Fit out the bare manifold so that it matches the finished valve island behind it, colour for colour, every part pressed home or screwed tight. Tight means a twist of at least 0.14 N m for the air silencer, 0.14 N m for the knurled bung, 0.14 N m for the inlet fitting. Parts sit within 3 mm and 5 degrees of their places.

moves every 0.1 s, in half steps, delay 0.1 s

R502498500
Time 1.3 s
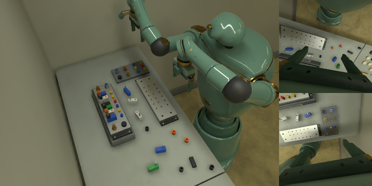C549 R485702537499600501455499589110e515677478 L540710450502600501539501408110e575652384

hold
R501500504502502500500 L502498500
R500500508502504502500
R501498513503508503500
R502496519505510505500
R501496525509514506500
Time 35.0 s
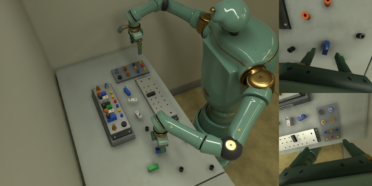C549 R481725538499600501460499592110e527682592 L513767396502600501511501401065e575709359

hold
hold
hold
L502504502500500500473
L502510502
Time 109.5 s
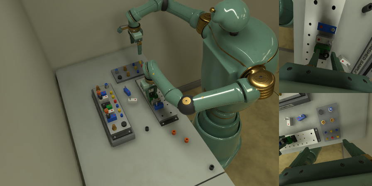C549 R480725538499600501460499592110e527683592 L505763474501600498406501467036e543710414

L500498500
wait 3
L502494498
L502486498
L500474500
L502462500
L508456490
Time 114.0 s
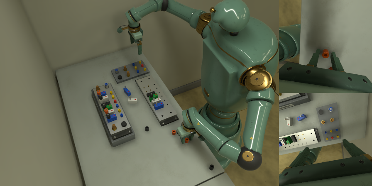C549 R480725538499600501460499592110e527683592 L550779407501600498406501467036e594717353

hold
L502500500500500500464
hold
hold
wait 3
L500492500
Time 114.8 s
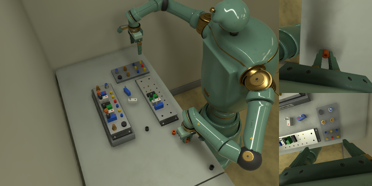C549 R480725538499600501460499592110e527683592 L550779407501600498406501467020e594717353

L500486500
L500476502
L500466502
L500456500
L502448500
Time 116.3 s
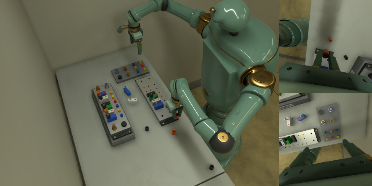C549 R480725538499600501460499592110e527683592 L534750431502600498406501467020e563701367

L443502580
L441502582e443510580
L443500582e449508582
L445498580e457504582
L451500570e465502575
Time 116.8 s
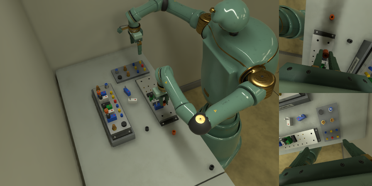C549 R480725538499600501460499592110e527683592 L519750452502600498406501467020e548702388

L457504562e473506567
L464506553e480508559
L470506545
L479512529
L485518517
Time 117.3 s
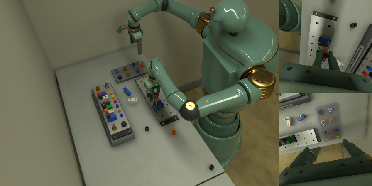C549 R480725538499600501460499592110e527683592 L510752465502600498406501467020e543703403

L494518506
L500514502
hold
hold
hold
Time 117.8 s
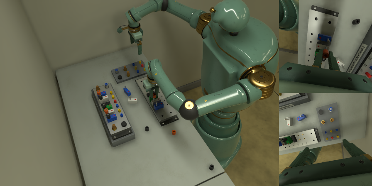C549 R480725538499600501460499592110e527683592 L509755466501600498406501467020e543705404

L500502500
hold
L500502500
L500502498
L500504498
hold
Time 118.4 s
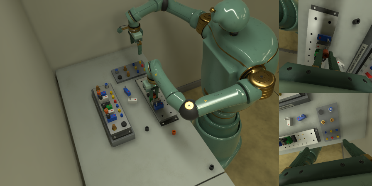C549 R480725538499600501460499592110e527683592 L509755465501600498406501467020e544706404

L500502500
L500504500
L500506500
L502504500
L502504500
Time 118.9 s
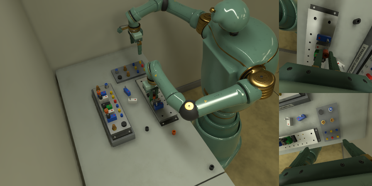C549 R480725538499600501460499592110e527683592 L508757465501600498406501467020e544707404

L500504500
L500504500
hold
hold
hold
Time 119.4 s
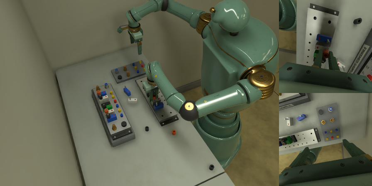C549 R480725538499600501460499592110e527683592 L508758465501600498406501467020e544707404

L500502500
L502506500
L500510500
L500512500
L500510500
L500510498
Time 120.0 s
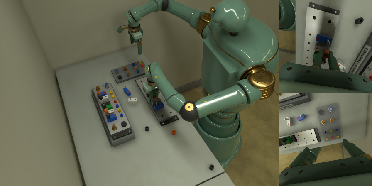C549 R480725538499600501460499592110e527683592 L508760466501600498406501467020e544709404

L500510498
L500510498
L500508498
L500506498
L500506500
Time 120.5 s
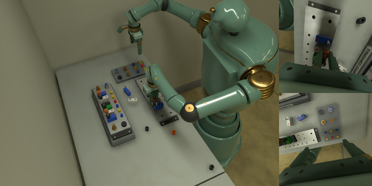C549 R481725538499600501460499592110e527683592 L509763465501600498406501467020e545711404

L502506500
L502506500
L502506500
L502508500
hold
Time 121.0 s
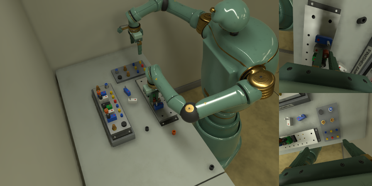C549 R481725538499600501460499592110e527683592 L509763465501600498406500467020e545711404

L500510500
L500512500
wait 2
L500510500
L500506500
L500504498
L500502498
L502500498
L502498500
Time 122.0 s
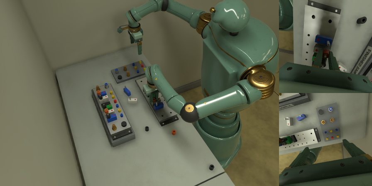C549 R481725538499600501460499592110e527683592 L508763465501600498406501467020e545711404

hold
hold
hold
L500498500
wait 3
L500500500
L502504498
L500506498
L500506498
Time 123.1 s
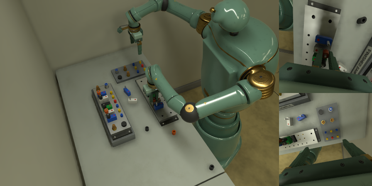C549 R480725538499600501460499592110e527683592 L509763465501600498406501467020e545711404

L500508500
L500510500
L500508500
L502504500
L500502500
L500500500
hold
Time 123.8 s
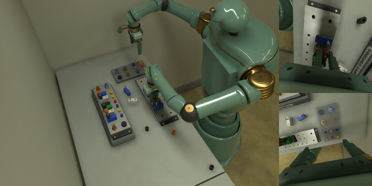C549 R480725538499600501460499592110e527683592 L508763465501600498406501467020e545711404

hold
L500500498500500500516
hold
hold
hold
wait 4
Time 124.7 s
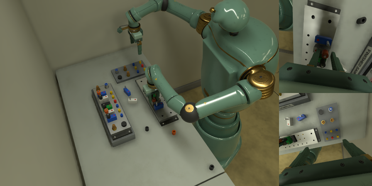C549 R480725538499600501460499592110e527683592 L508763465501600498406501467036e545711404

L502498502
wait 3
L500494500
L500486500
L502472500
L504462498
L511454486
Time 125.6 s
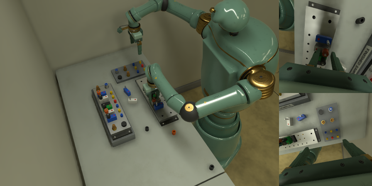C549 R480725538499600501460499592110e527683592 L508759465501600498406501467036e544707404

L521454471e503476464
L538470448
L551488426
L558502416
L558508414
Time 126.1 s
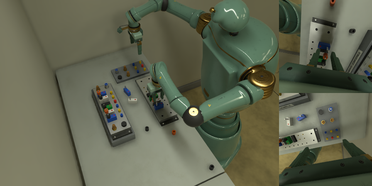C549 R480725538499600501460499592110e527683592 L517752453501600498406500467036e549704387

L558510414e554510416
L558510412e561512418
L560512412e567510423
L562512414e575506425
L562510414e581504429
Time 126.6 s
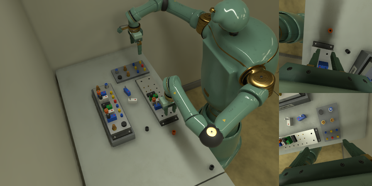C549 R480725538499600501460499592110e527683592 L532755431501600499406500467036e566706366

L562506414e587500434
L562506414
L560506414
L562508412
L562510412
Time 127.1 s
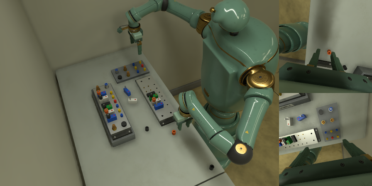C549 R480725538499600501460499592110e527683592 L547756409501600499406500467036e591705350

L564508413
L564508415
L562506416
L560508414
L558510416
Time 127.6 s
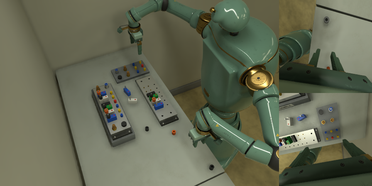C549 R480725538499600501460499592110e527683592 L562758389501600498406501467036e616699344

L557516420
L547526436
L532536453
L517540475
L506540490
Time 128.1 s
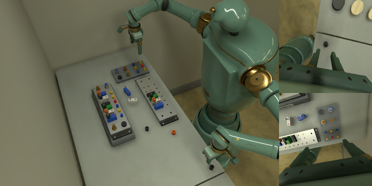C549 R481725538499600501460499592110e527683592 L575764371501600498406501467036e637688345

L500530500
L500520500
L500508500
hold
hold
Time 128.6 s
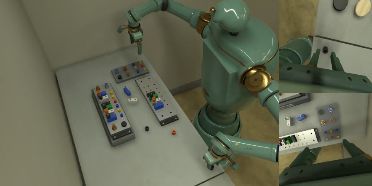C549 R480725538499600501460499592110e527683592 L575771369501600498406501467036e636690345

L500506502
L500512502
L500516504
L500518502
L502520502
